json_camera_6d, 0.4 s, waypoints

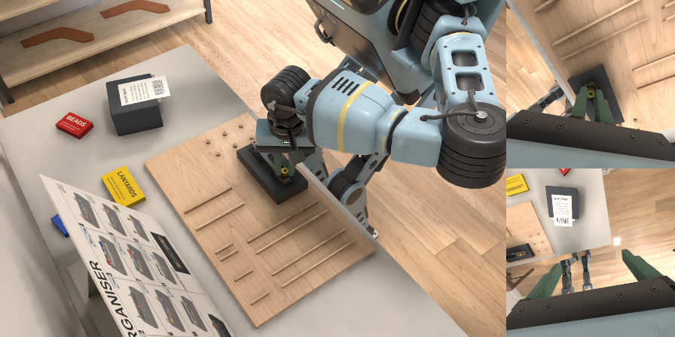R -219 -461 1051, 3 63 78, -55 -64 54, 110. L 65 0 1008, 3 63 78, -100 -3 6, 14. Base. Camera 860, -3 -63 -78
{"right": {"position": [-0.219, -0.461, 1.051], "rotation": [-0.837, 0.440, -0.325, -0.546, -0.641, 0.539], "gripper": 0.110}, "left": {"position": [0.065, 0.000, 1.008], "rotation": [-0.059, 0.777, -0.627, -0.998, -0.025, 0.062], "gripper": 0.014}, "base": [0.000, 0.000, 0.000]}

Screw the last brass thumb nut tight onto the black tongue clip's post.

{"right": {"position": [-0.219, -0.461, 1.051], "rotation": [-0.837, 0.440, -0.325, -0.546, -0.641, 0.539], "gripper": 0.110}, "left": {"position": [0.065, 0.000, 1.008], "rotation": [-0.827, 0.450, -0.335, -0.561, -0.631, 0.536], "gripper": 0.000}, "base": [0.000, 0.000, 0.000]}
